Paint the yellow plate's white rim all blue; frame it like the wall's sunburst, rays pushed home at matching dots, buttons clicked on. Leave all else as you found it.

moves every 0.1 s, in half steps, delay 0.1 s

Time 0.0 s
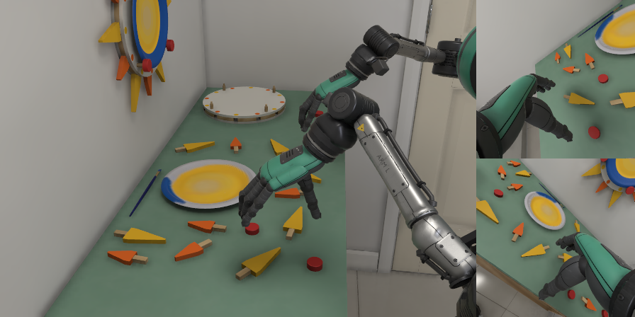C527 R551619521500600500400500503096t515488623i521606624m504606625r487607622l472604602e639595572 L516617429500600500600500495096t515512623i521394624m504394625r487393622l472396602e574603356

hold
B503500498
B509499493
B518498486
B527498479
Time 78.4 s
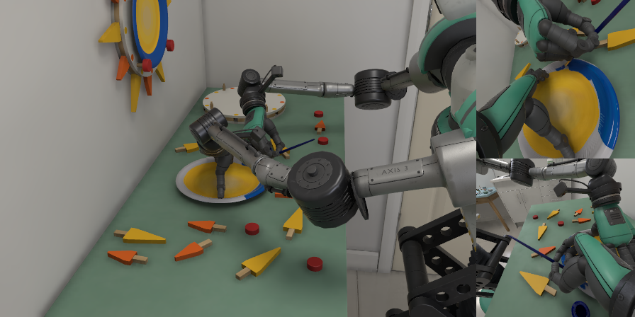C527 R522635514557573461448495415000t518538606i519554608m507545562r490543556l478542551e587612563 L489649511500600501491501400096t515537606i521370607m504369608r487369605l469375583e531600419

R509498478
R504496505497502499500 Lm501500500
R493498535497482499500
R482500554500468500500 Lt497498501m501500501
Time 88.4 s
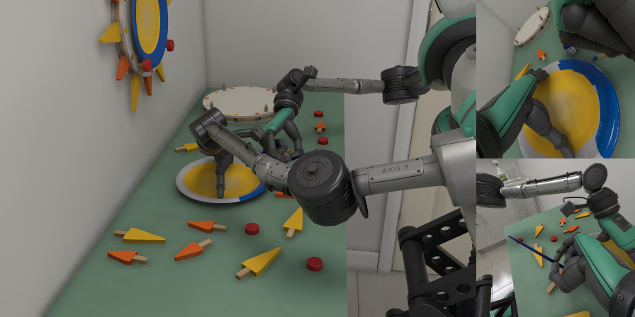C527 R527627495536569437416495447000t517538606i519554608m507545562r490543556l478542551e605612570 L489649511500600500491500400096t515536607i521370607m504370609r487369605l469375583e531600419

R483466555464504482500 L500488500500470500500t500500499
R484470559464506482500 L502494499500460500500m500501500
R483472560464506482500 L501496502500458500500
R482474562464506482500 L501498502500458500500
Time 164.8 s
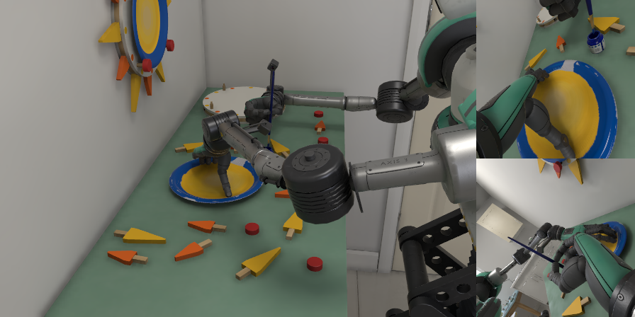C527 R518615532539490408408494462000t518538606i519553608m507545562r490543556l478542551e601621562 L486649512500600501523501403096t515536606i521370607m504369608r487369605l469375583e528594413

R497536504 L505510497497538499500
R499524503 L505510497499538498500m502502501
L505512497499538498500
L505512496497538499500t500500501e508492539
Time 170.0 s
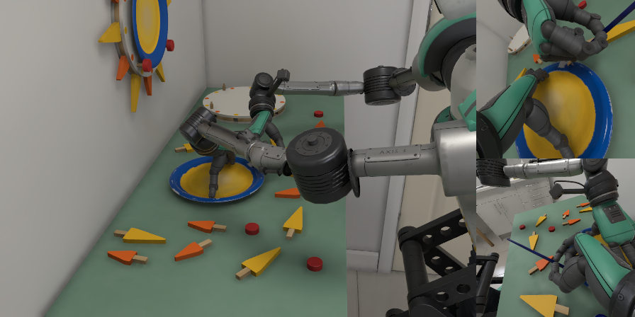C527 R520634508552569449432497426000t518538606i519553608m507545562r490543556l478542551e592611567 L487649511500600500477500403096t514537605i521370607m504370608r487369605l469375583e531592425

R496494542499478498500
R505486524 Lm501498501
R515488513502500499500
R518500509502504499500 Lm500498501
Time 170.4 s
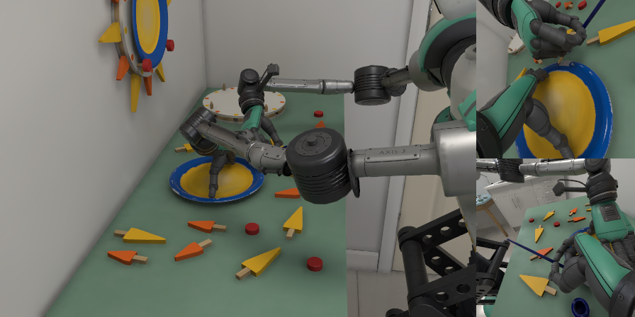C527 R520633517559568457444497417000t518538606i519553608m507545562r490543556l478542551e586609564 L487649511500600500477500403096t514537605i521370607m504370608r487369605l469375583e530592424

R519508493500512500500
R517508463500524500500 Lt502502498
R515502439500532500500e556500524
R510500430500536500500
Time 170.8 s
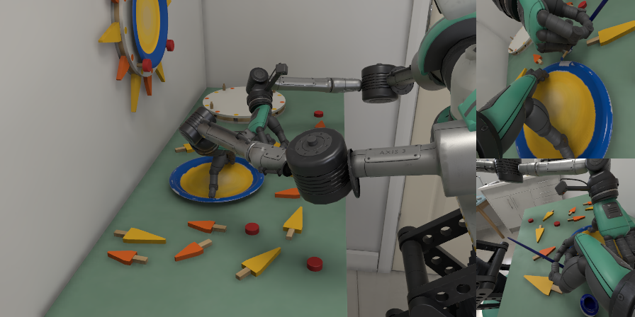C527 R524634514556569453437497422000t518538606i519553608m507545562r490543556l478542551e593609568 L487649511500600501476501403096t514537605i521370607m504370609r487369605l469375583e530593424

R502500441498530501500
R495500462498520501500
R490500498500502500500 Lm501498499
R493500539500482500500
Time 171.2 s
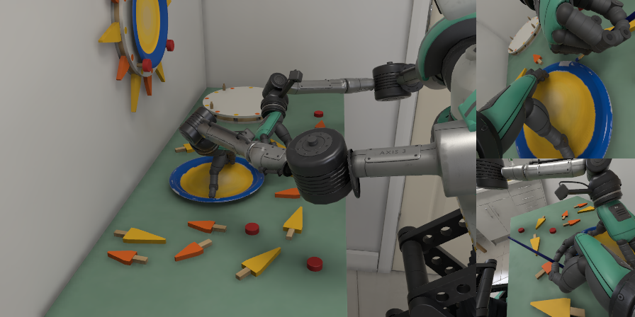C527 R525633502545569443423497436000t518538606i519553608m507545562r490543556l478542551e600609570 L487649511500600501476501403096t514537605i521370607m504369609r487369605l469375583e530593424

R492500566500466500500
R488500575500460500500
R489500546500474500500 Lt502502498
R494498496499500498500
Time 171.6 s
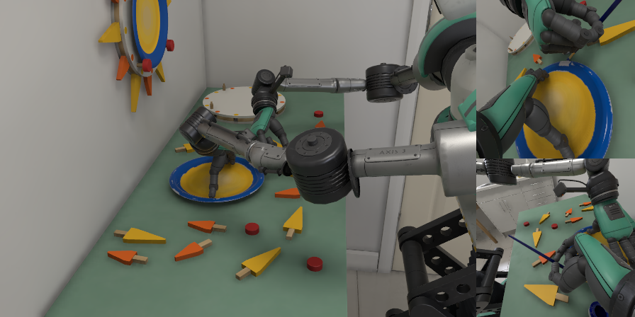C527 R523634513554569452436497423000t518538606i519554608m507545562r490543556l478542551e593609568 L487649511500600500476500403096t515537605i521370607m504369608r487369605l469375583e530593424

R501500457500518500500
R507500445500526500500
R504500445500530500500
R500500446500530500500e534496515
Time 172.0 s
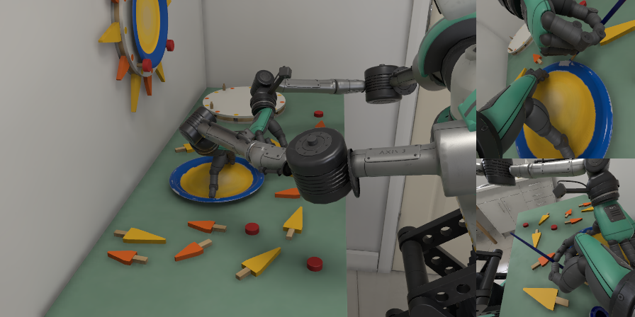C527 R523633508551569449431497428000t518538606i519554608m507545562r490543556l478542551e594610568 L487649511500600500476500403096t515537605i521370607m504369608r487369605l469375583e530593425

R496500460500522500500
R492502488500506500500
R491502522498488501500 L502510499
R493502550498472501500 Lm501499501
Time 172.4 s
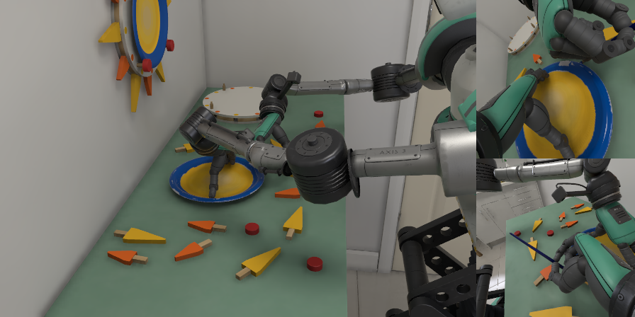C527 R522633500544569442422498438000t518538606i519554608m507545562r490543556l478542551e598610570 L487649511500600500476500403096t515537605i521370607m504369608r487369605l469375583e530593425

R492502566500464500500
R490500570500460500500
R490498556500468500500
R493498530500482500500
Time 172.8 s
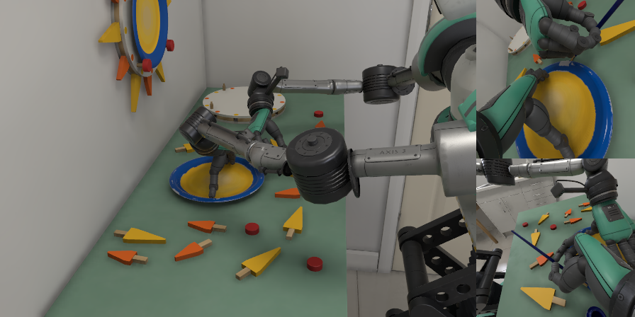C527 R521634512555568452436497423000t518538606i519554608m507545562r490543556l478542551e590610567 L487649511500600501476501403096t515537605i521370607m504369608r487369605l469375583e530593424

hold
Lm500498500
hold
hold
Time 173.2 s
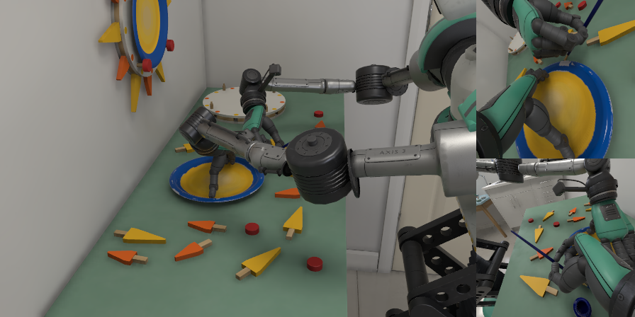C527 R520634516558568456443497418000t518538606i519554608m507545562r490543556l478542551e587609565 L487649511500600501476501403096t515537605i521370607m504369608r487369605l469375583e530593424

R504502505 Lm500499500
R508500507
R512500510
R511496508
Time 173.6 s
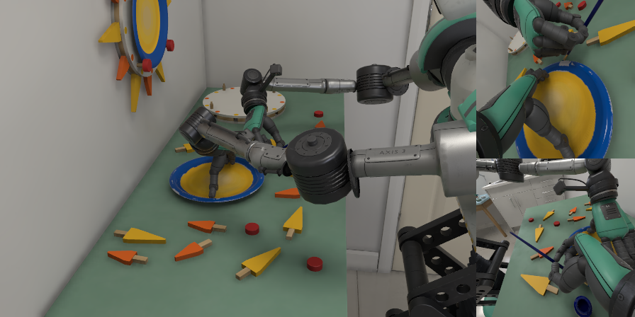C527 R521634517558569456443497418000t518538606i519554608m507545562r490543556l478542551e588609566 L487649511500600501476501403096t515537605i521370607m504370608r487369605l469375583e530593425

R507482505
R502466504
R499458503498500496500
R499462503495504494500 Lm500499501
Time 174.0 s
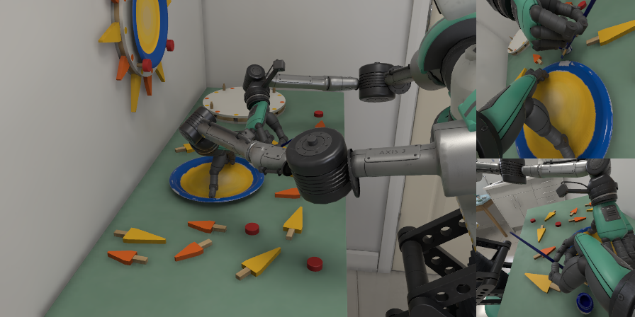C527 R523631518558569456443497418000t518538606i519554608m507545562r490543556l478542551e589608567 L487649511500600500476500403096t515537605i521370607m504369608r487369605l469375583e530593425

R495466504488510488500
R492468506480514483500 L502508499
R490470512476518478500 L502498499
R491472513473520477500 L502488499498498501500
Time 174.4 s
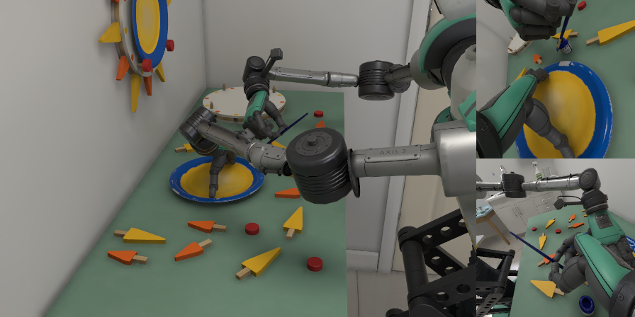C527 R522623518560561448438495422000t518538606i519554608m507545562r490543556l478542551e589607567 L487649511500600501476501403096t515537605i521370607m504370608r487369605l469375583e530593425

R492472515473520477500 L500486500500486500500
R495472516472520480500e516502505 L496488502500474500500t500501500e490490471
R495476518472520480500e521502506 L496494502500468500500t499499501m500501499
R494480521472520480500 L495496503500466500500
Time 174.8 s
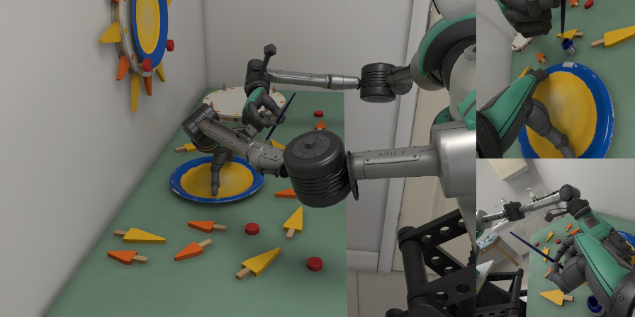C527 R521616521560540431427492432000t518538606i519554608m507545562r490543556l478542551e591608568 L487647512500600500485500401096t516537605i521370607m504368609r487369605l469375583e529592421

R494486521472520478500 L495500504500466500500
R494486523473520477500 L495500504500464500500
R494490525473520477500 L495498503500464500500
R496494529474520479500 L496498502502466499500
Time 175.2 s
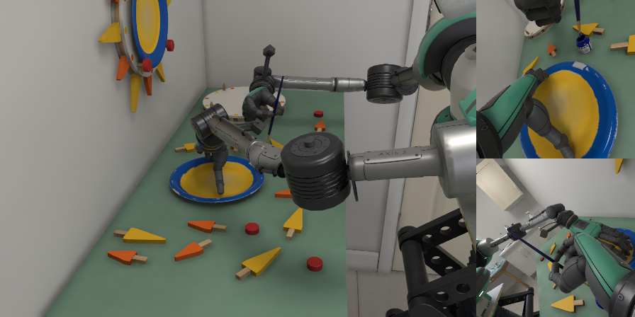C527 R519612524553517417417492445000t518538606i519554608m507545562r490543556l478542551e596610568 L486647512500600500509500400096t515537606i521370607m504370608r487369605l469375583e528590416

R498498528475520481500e528526493 L495498503502466499500
R499498525476518483500e527532487 L496502502500468500500
R500500518480512487500e520530486 L496514502498478501500
R502500513487508491500e513520491 L501524502
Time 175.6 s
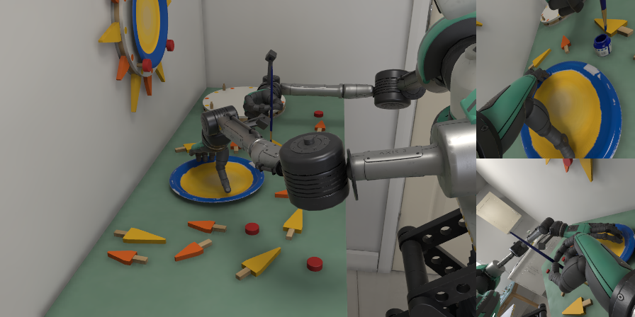C527 R518610530542496410409495458000t518538606i519554608m507545562r490543556l478542551e601614567 L484647513500600500532500405096t515537606i521370607m504369608r487369605l469375583e527588413

R501500506 L500522500
R501500502497502499500
R498500501 Lt500500501m500501502
Lm500501502
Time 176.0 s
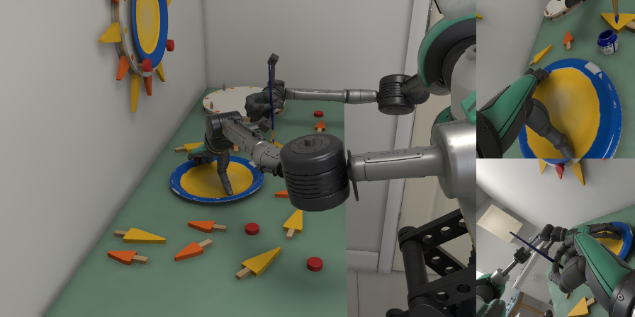C527 R518610531539489409408496461000t518538606i519554608m507545562r490543556l478542551e603617566 L484649513499600501536501407096t515537605i521370607m504369607r487369605l469375583e527589414

hold
hold
R498504501504500509500e494508492 Lm501501502
R497510504508500516500e488514486 Lt500499501
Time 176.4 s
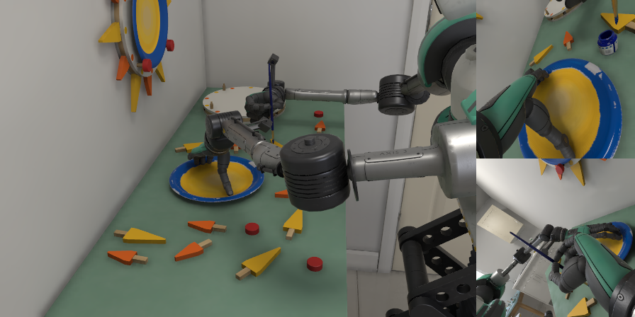C527 R518610531539489408408496462000t518538606i519554608m507545562r490543556l478542551e603617566 L484649513499600501536501407096t515537606i521370607m504369607r487369605l469375583e527589414

R495514504508500516500e487512486
R495518504508500512500e489508492
R497528504e492506493 Lt500499500
R497538504 Lm500502502
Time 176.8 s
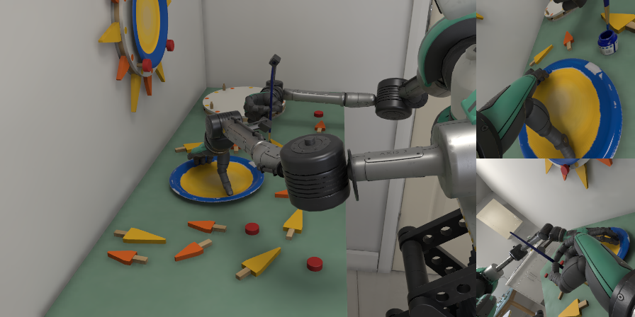C527 R518612532539497408408489461000t518538606i519554608m507545562r490543556l478542551e601619564 L484649513499600501536501407096t515537606i521370607m504369608r487369605l469375583e527589414

R497544504
R499542503 L502510499
R499526503
hold
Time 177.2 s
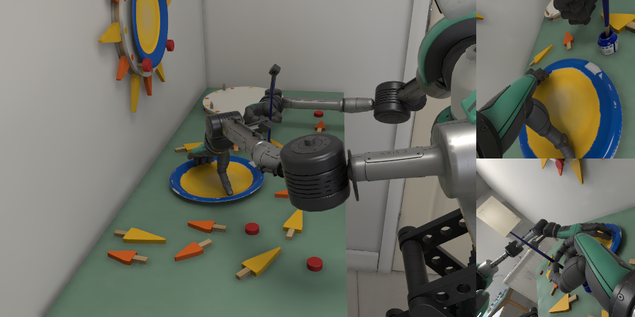C527 R517620533539498408409488461000t518538606i519554608m507545562r490543556l478542551e599621562 L484649513499600501536501407096t515536606i521370607m504369608r487369605l469375583e527589413

hold
R500496500 L501508497
R499476498 L502498499t500499501
R500454496 L502488499498502496500
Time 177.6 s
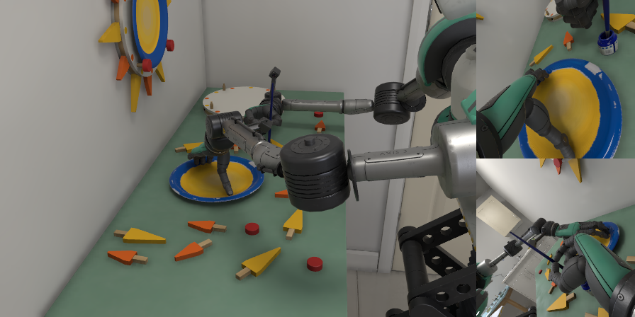C527 R517621533539498408409488461000t518538606i519554608m507545562r490543556l478542551e599621562 L484649513499600501536501407096t515536606i521370607m504369608r487369605l469375583e527589413

R500444491504498503500 L500484500499514498500m500502502
R504452485507496505500 L499486498500526500500m500500499
R502472472517492512500 L501494497500534500500t500501500m500499499
R501492462526488516500 L501500497500534500500
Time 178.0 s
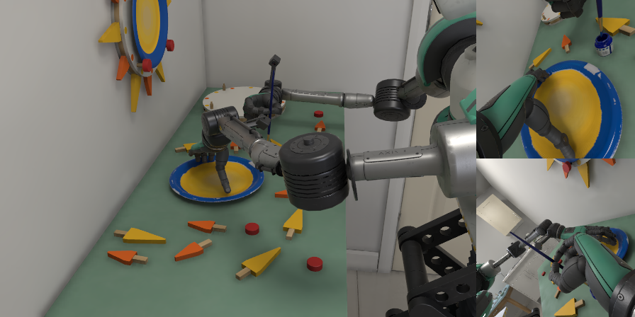C527 R518612531541501409409488460000t518538606i519554608m507545562r490543556l478542551e600619564 L484647513500600500528500404096t515536606i521370607m504371610r487369605l469375583e527589414

R502506454532486520500 L499500498500534500500m500499499
R505512455533486522500 L499502498500532500500
R506518457532486520500e488486508 L502512499500522500500e506502522
R506522457534484519500 L502524499500510500500
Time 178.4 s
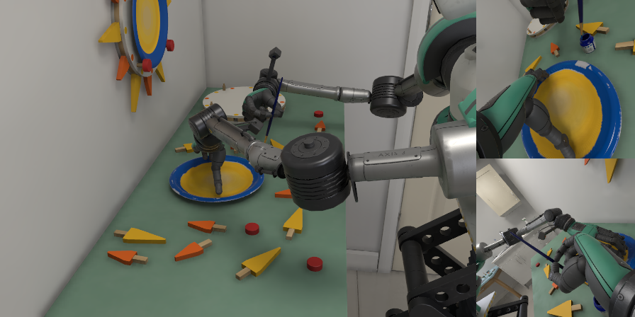C527 R518613523547524415415486449000t518538606i519554608m507545562r490543556l478542551e598617564 L484647513500600500505500400096t515536606i521370607m504370608r487369605l469375583e528591418

R508528458534484519500 L500520500500512500500
R509532460535484521500 L499510498500520500500
R511536463533486522500
R508536467533486522500 L499508498500508500500t498499500
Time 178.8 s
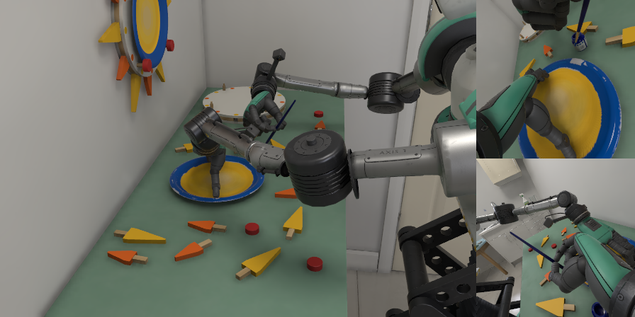C527 R520620515550549429423488437000t518538606i519554608m507545562r490543556l478542551e595615565 L484649513500600500494500400096t517537606i521370607m503370608r487369605l469375583e529592422

R509536469530486521500
R506532472528486520500 Lt496499501
R506526481519490515500 Lm501499501
R504518489512494512500 Lt496498501
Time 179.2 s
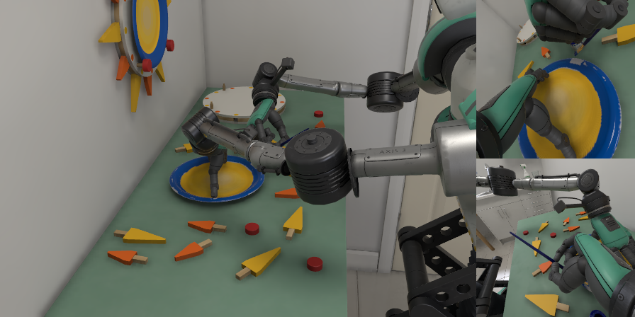C527 R522628509548570447431492428000t518538606i519554608m507545562r490543556l478542551e595614565 L484649513500600501491501400096t517537605i521370607m503370608r487369605l469375583e530592423

R502510495507498505500 Lm502499501
Lt496498501
R498500501500500500500
hold
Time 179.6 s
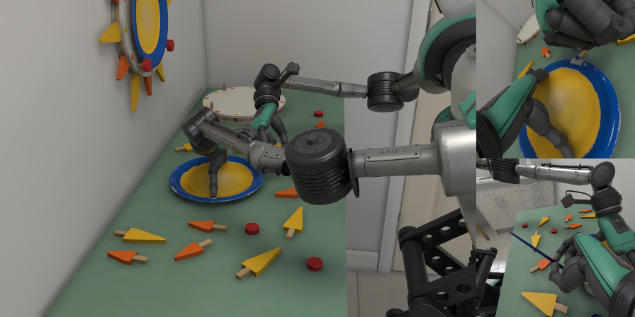C527 R523630508545575453434493425000t518538606i519554608m507545562r490543556l478542551e595614565 L484649513500600501491501400096t515536605i521370607m504369608r487369605l469375583e530592422

hold
R500502513500494500500
R499504525499488498500
R499506534499484498500 Lt499499501
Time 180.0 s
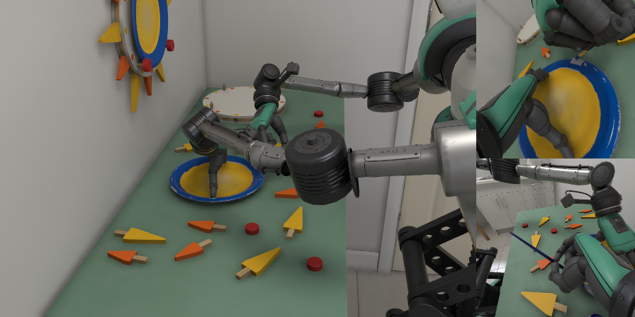C527 R523631509546575453435492424000t518538606i519554608m507545562r490543556l478542551e595614565 L484649513500600501491501400096t514536606i521370607m504369608r487369605l469375583e530592422

R498508532499484498500
R499510525500488500500 Lt499499502
R500512509
R505510482502510499500 Lt499499502
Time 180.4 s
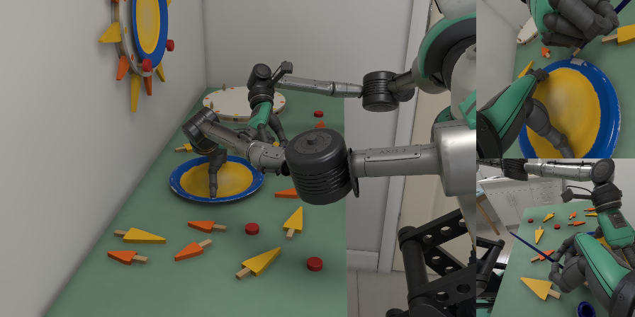C527 R523632515551575457443492418000t518538606i519554608m507545562r490543556l478542551e591613564 L484649513500600501491501400096t514537606i521370607m504369608r487369605l469375583e530592422

R507508454502524499500
R506502439500532500500 Lt499499501m500500499
R502500437500534500500
R497500439500532500500
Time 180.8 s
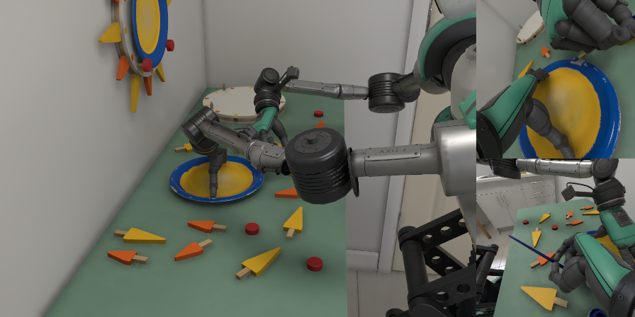C527 R524634507545575452433493426000t518538606i519554608m507545562r490543556l478542551e597615565 L484649513500600500491500400096t515536607i521370607m504369608r487369605l469375583e530592423

R494500447500526500500 Lt500499501m500500501
R491500469498516501500e508500503
R492500493498504501500
R496500524500488500500
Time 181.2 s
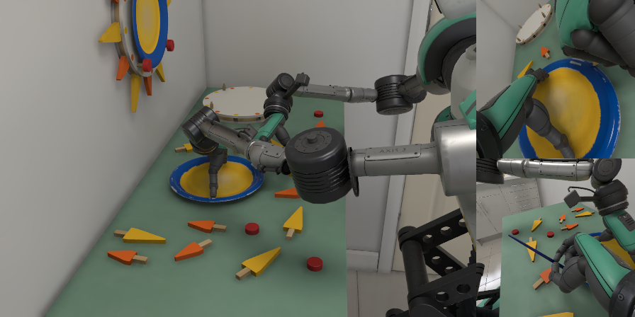C527 R522633497536575445421493439000t518538606i519554608m507545562r490543556l478542551e601616566 L484649512500600500491500400096t515536606i521370607m504369608r487369605l469375583e530592423

R502500546500476500500
R501500557500472500500
R500500558500470500500
R493498559499468498500
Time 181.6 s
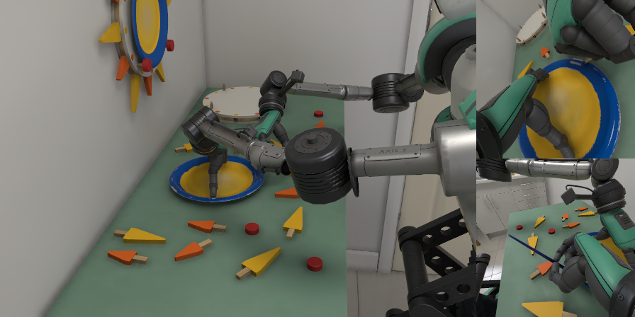C527 R523634504542575449429493430000t518538606i519554608m507545562r490543556l478542551e598615566 L484649513500600500491500400096t515536606i521370607m504369608r487369605l469375583e530592423

R490498556499468498500 Lt500499500
R490500534500480500500
R493502504500496500500
R500502469500514500500
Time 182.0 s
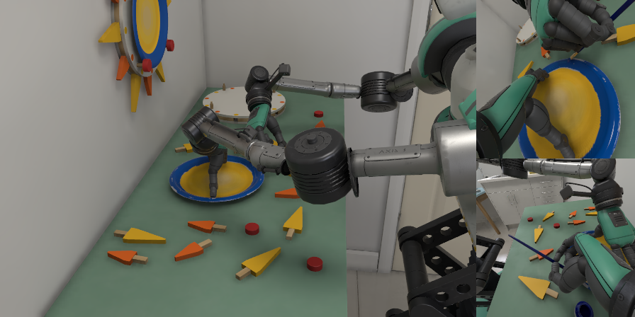C527 R521633515551575458444493418000t518538606i519554608m507545562r490543556l478542551e590613564 L484649513500600500491500400096t515537606i521370607m504369608r487369605l469375583e530592423

R505502446500528500500 Lm499501501
R504500436500534500500
R499500438500534500500 Lt500498502
R493498459500522500500
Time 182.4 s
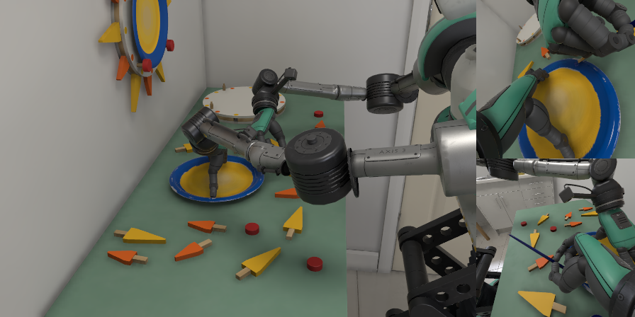C527 R522634506545575451432493427000t518538606i519554608m507545562r490543556l478542551e595615565 L484649513500600501490501400096t515536605i521370607m504370608r487369605l469375583e530592423

R489500481500510500500
R487506500500500500500
R488512508500494500500 Lt501499501
R494510528500482500500
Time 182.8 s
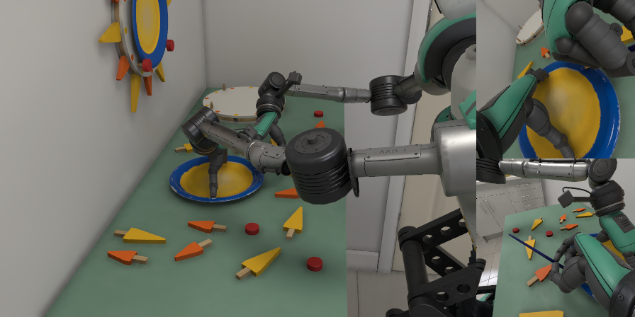C527 R520634500540575447425493434000t518538606i519554608m507545562r490543556l478542551e596617564 L484649513500600500490500400096t515536606i521370607m504370608r487369605l469375583e530592423

R496504546500472500500
R496500555500468500500
R495500554500468500500 Lm500501501
R491500554500468500500
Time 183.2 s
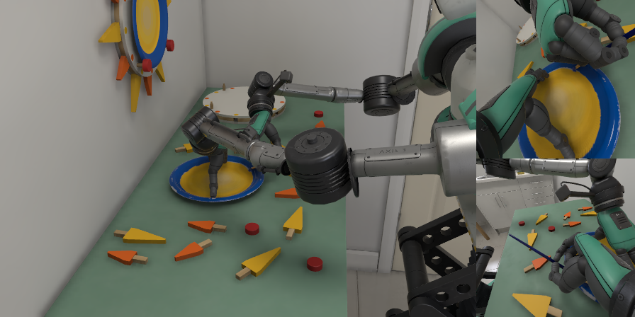C527 R519635508548575454437493423000t518538606i519554608m507545562r490543556l478542551e591616563 L484649513500600501490500400096t515536606i521370607m504370608r487369605l469375583e530592423

R486498554500468500500
R482498549502468499500
R480498541502470499500
R485488525500480500500e459470489
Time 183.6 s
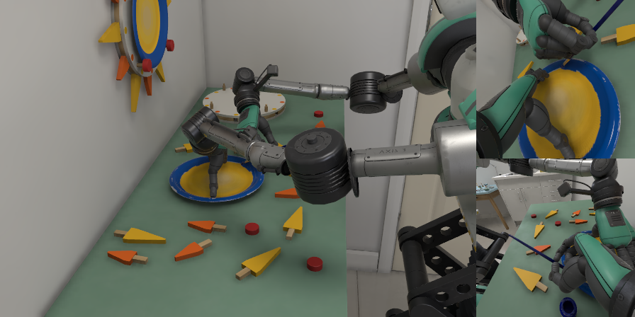C527 R517635519556575465455493411000t517538606i519554608m507545562r490543556l478542551e580612559 L484649513500600501490500400096t515536606i521370607m504370608r487369605l469375583e530592423

R494480510e483476502
R499482503e497486508 Lt500499501
R500492500502500499500
hold
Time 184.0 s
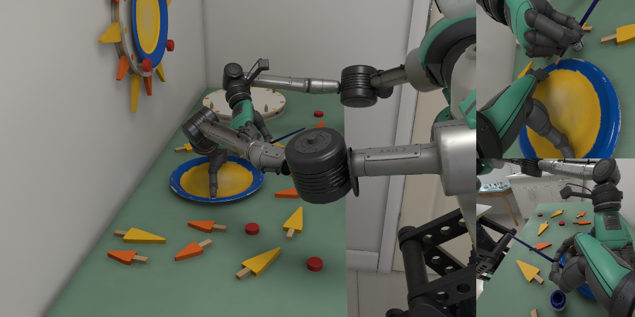C527 R515632523559575470463492407000t517538606i519554608m507545562r490543556l478542551e575607558 L484649513500600500490500400096t515536606i521370607m504370608r487369605l469375583e530592423

hold
Lm501500501
R505500496500504500500 Lt501500501
R513500491500512500500
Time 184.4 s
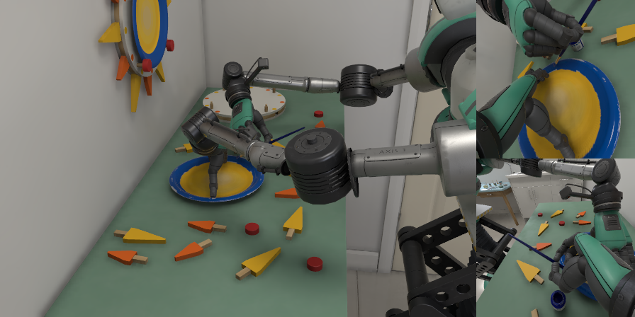C527 R515632523559575471463493407000t517538606i519554608m507545562r490543556l478542551e575607558 L484649513500600501490501400096t515537606i521370607m504370608r487369605l469375583e530592423

R522500485500518500500
R529500481500522500500
R529500481498522501500 Lt500499500m500500501
R525500483498520501500
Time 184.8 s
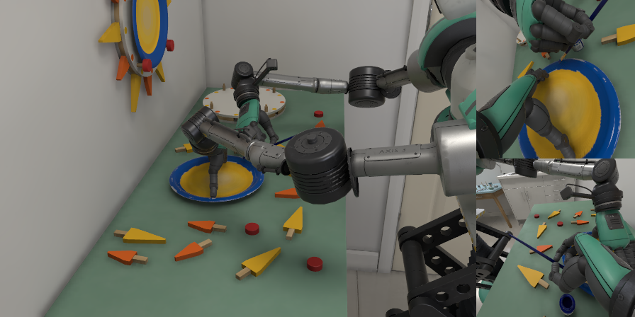C527 R519632520556575465454493412000t517538606i519554608m507545562r490543556l478542551e583610562 L484649513500600501490501400096t515537606i521370607m504370608r487369605l469375583e530592423

R519504489500514500500
R510510493499508498500
R507512488499508498500
R506508472500514500500 Lm500501500
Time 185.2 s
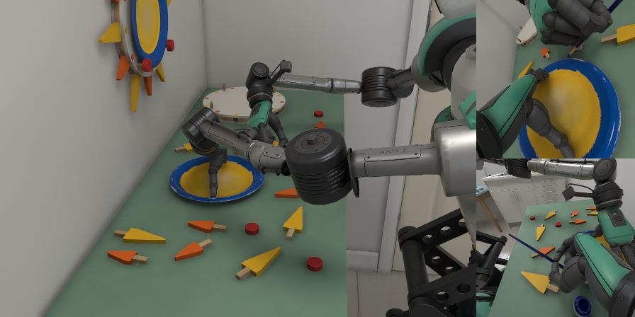C527 R523633517552575459445493417000t517538606i519554608m507545562r490543556l478542551e591611566 L484649513500600501490501400096t515536606i521370607m504370609r487369605l469375583e530592423

R508504458500522500500
R507502450500526500500 Lm499500500
R506500448500528500500
R500500446500528500500
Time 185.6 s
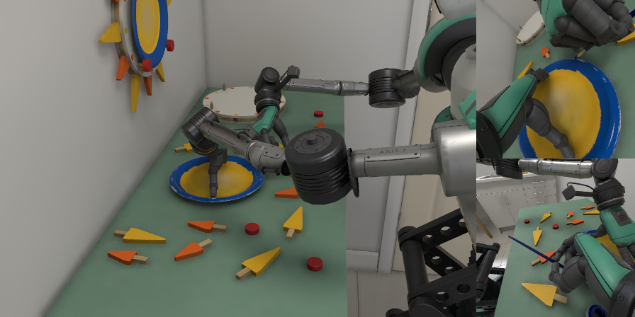C527 R524634509546575453434493425000t517538606i519554608m507545562r490543556l478542551e597612567 L484649513500600501490501400096t515537605i521370607m504370608r487369605l469375583e530592423

R499490458498522501500 Lt499500500
R503470483497512499500
R502458508491506495500 L499502498
R494458525480506487500 L499490498t501500500
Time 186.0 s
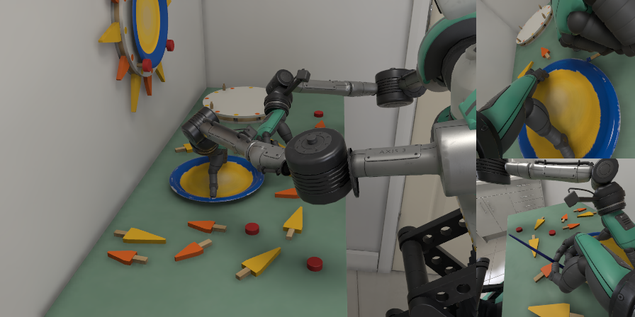C527 R525631501539575446424493435000t517538606i519554608m507545562r490543556l478542551e601613569 L484649513500600501490501400096t515537605i521370607m504370608r487369605l469375583e530592423

R486464536472508483500 L497484499497492499500t501500500
R483466542468508480500 L498484501500478500500
R485468547466508481500 L500492500500466500500t500500501
R484468548463510480500e498504496 L502498499500462500500
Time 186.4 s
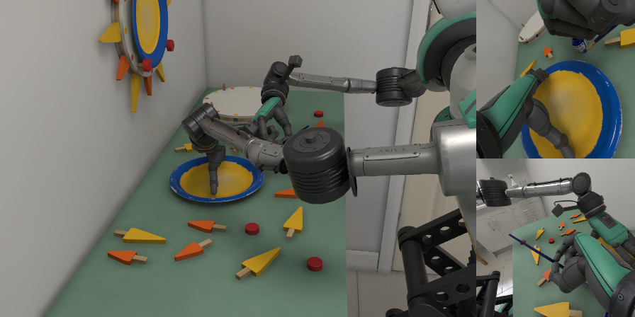C527 R523623507543561433420491441000t517538606i519554608m507545562r490543556l478542551e601612569 L484647513500600500497500400096t515537605i521370607m504370609r487369605l469375583e529591421

R484472550463510480500 L501498502500462500500
R485474552464510482500 L502498504500462500500e491482478
R488478553464510482500 L501498502500462500500
R489482554466510481500 L500500500502462499500
